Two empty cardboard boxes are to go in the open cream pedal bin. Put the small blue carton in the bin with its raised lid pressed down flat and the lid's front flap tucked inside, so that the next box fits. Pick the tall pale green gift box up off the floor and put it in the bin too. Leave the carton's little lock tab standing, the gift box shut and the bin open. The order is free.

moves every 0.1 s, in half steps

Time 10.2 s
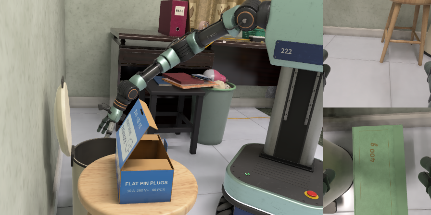C518 R446635543458590488473500596116t500433645i512566647m488566647e528536581 L650605405409529470469502595126t500575645i512426647m488426647e744551480

R500516500e497518503 L500518500e503520497
R500510500e500512500 L502512499e500514500
hold
R500500500
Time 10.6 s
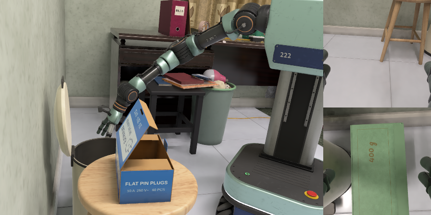C518 R446637543458590488473500596116t500433645i512566647m488566647e528539581 L650607404409529470469502595126t500575645i512426647m488426647e745554479

hold
hold
L500500500
R502502499
R503518501
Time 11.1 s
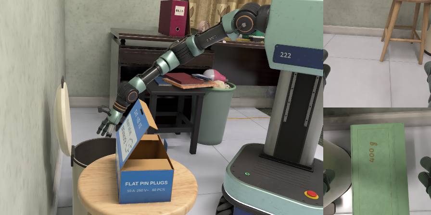C518 R446637543458590488473500596116t500433645i512566647m488566647e528539581 L650607404409529470469502595126t500575645i512426647m488426647e744554479

R503538503501502497500
R504554505500502496500
R504560505500500496500
R503554503501500497500
